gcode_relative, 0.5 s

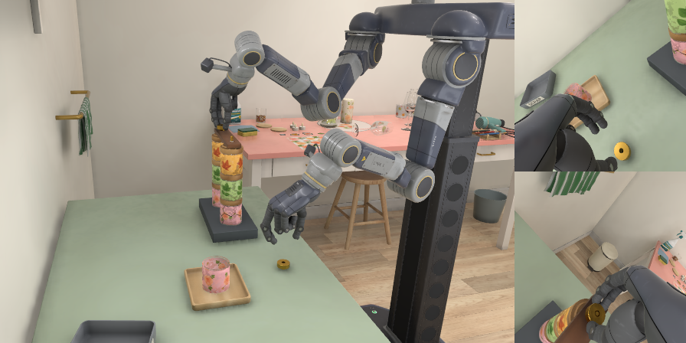R 579 -64 1073, 0 0 -100, 25 -97 0, 22, tips 15 29 124, 23 66 125, 6 66 125, -10 41 57, -22 41 52. L 506 267 885, -2 -4 -100, -100 2 2, 40, tips 15 -19 124, 24 -74 126, 6 -74 125, -10 -41 66, -21 -39 59. Base. Camera 838 1118 1344, -28 -91 -32, -96 28 3

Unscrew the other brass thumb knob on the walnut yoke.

T1 G91 G1 X-0.3 Y-0.5 Z-0.7 A-0.2 B0.1 C40.9 S6.7
T1 M100 (thumb) 0.8 5.9 -2.0
T1 M100 (index) -0.2 -1.9 -0.4
T1 M100 (middle) 0.0 -1.9 -1.6
T1 M100 (ring) -0.9 2.5 -1.2
